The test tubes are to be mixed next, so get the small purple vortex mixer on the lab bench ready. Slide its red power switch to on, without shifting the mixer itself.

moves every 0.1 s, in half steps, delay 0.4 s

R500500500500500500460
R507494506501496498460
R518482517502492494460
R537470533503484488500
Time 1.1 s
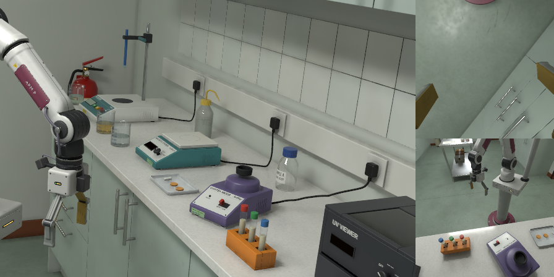C515 R424674622500600500530500595144

R556460546505478483460
R572454555506472479460
R585452560506468477460
R593454563509464475460
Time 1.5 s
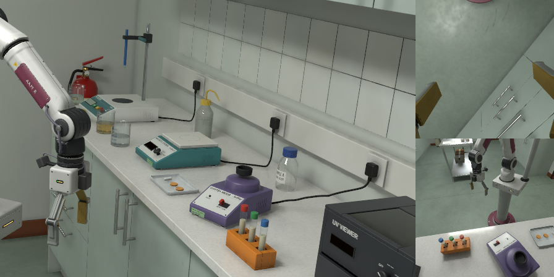C515 R427672625503600501526499597111

R597458564509464475460
R599462564509464475460
R601464563509466475460
R603468563509466474460
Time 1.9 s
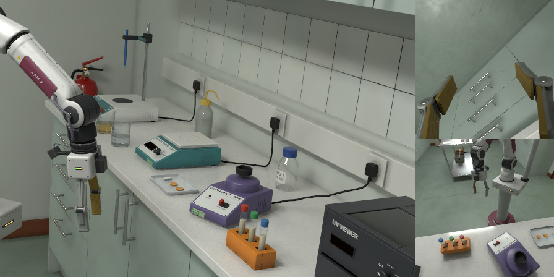C515 R441663635515599506507493600068

R604470561509466474460
R605474562507464473460
R605476562507464473474
R605480564509464474500
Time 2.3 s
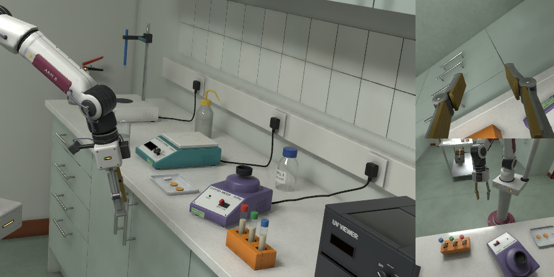C515 R457658644526596514487489599060

R605482564509466474500
R604486566509466474500
R604490568507464473500
R600496567507466473500
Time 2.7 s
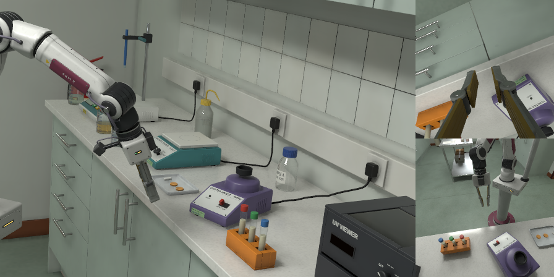C515 R478652657537589526461489592011

R596500567509466475500
R584508564508470477500
R571514559508474479500
R553516550507480483500
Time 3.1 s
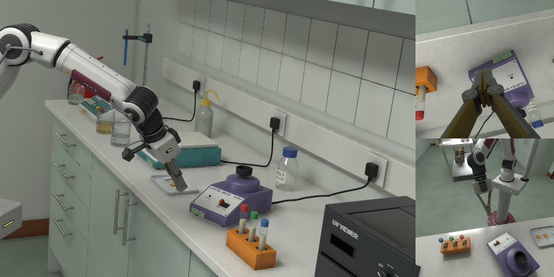C515 R496650668543582538441493581000

R537516539506484487500
R522512525503490490500
hold
hold
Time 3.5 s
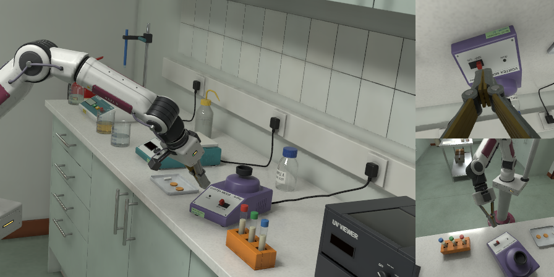C515 R508651678545576548429497570000

R500502500
hold
hold
R500510506
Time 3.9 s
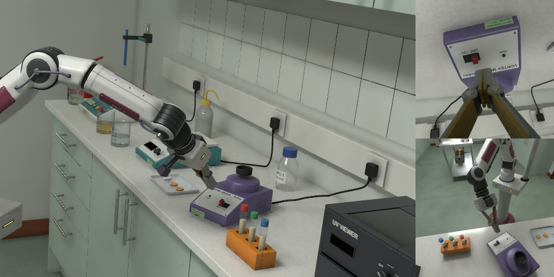C515 R512653682545573551425500566000

R500526515
R504542522500498500500
R508552525
R512550524
R515540521
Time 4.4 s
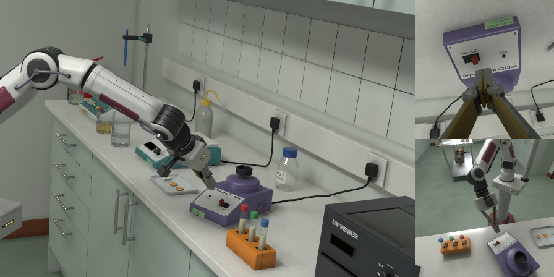C515 R512655683546573551425500566000

R517528515
R514518510
R512510503
R511504497
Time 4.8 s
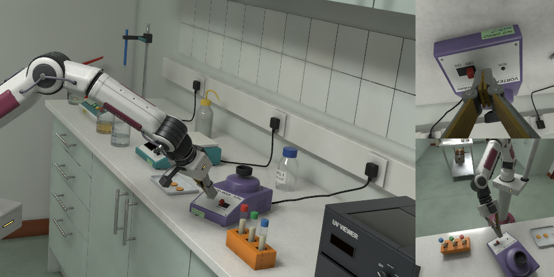C515 R514663687545573552424500565000

R513502491
R513502489
R514500487
R514500487
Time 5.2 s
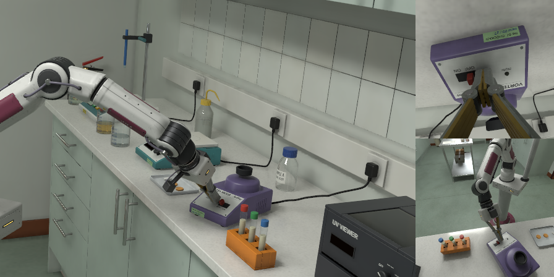C515 R517666688545573552424500565000

R513500489
R511500491
hold
hold
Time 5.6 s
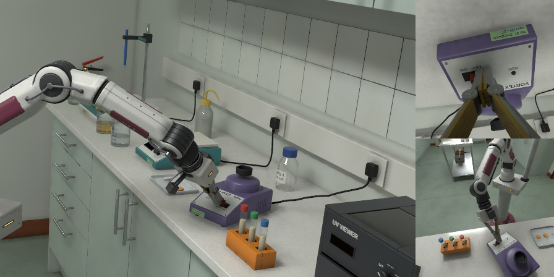C515 R519666686545573552424500565000

R503498497
R496496499
R490490499
R475474491
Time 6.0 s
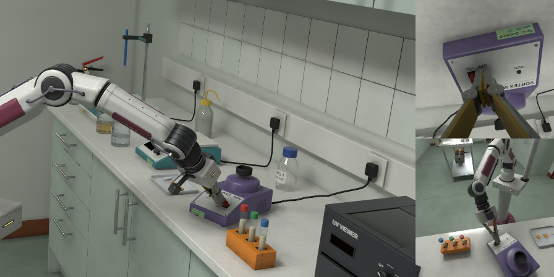C515 R520666685545573552424500565000

R462458481500500500540
R447438465500500500540
R437424456501500502540
R434418453499500502540
R438420454499500502540
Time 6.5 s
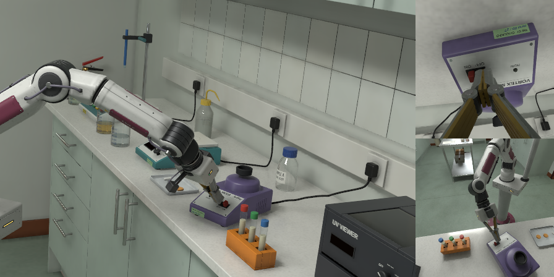C515 R516662684545572552425501566000

R450436464499498502540
R464454474499498502540
R479476486499498502540
R489490493500500500540
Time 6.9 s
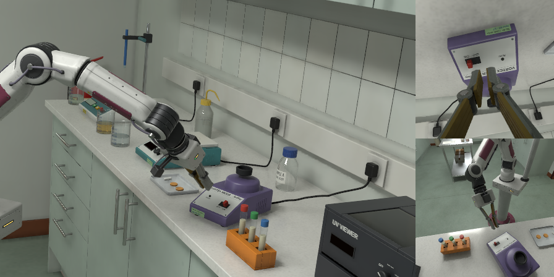C515 R507650677546572552425500566021

R499498498500500500540
R500500500500500500540
R502500501500500500527
R499500502
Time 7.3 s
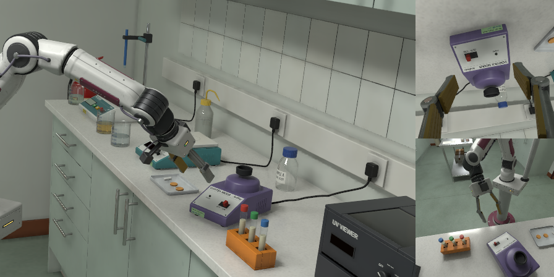C515 R501642673545573552424500565096

hold
hold
hold
hold
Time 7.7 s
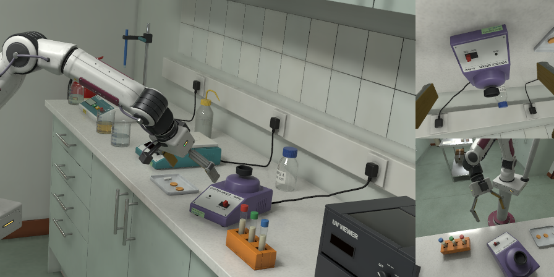C515 R501642673545573552425500566144

hold
hold
hold
hold
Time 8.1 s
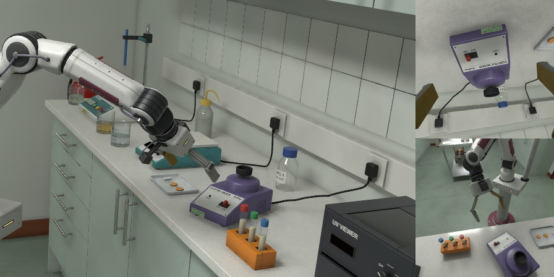C515 R500642673545573552425500566144

hold
hold
hold
hold
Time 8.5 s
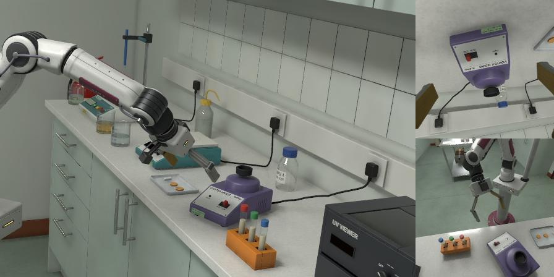C515 R500642673545573552425500566144

done
